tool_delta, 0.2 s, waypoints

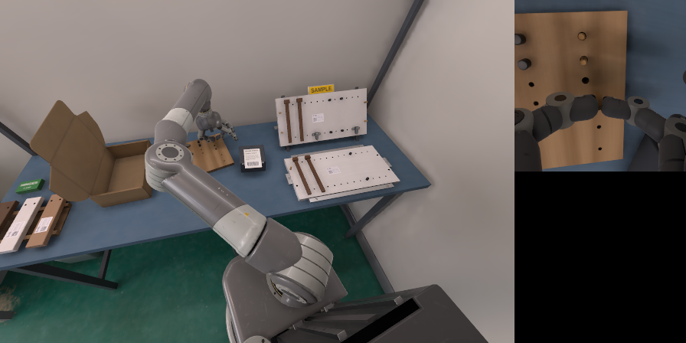R -209 682 727, 7 99 12, 94 -11 33, 1, tips 0 -14 157, 30 96 175, 0 10 159, -30 96 175. Base. Head -23 53. Camera 747, 0 79 61, 100 0 0

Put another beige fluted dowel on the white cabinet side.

R487527472502515508499t500522485i500499500m500466473r500499500 B500500500 E501500
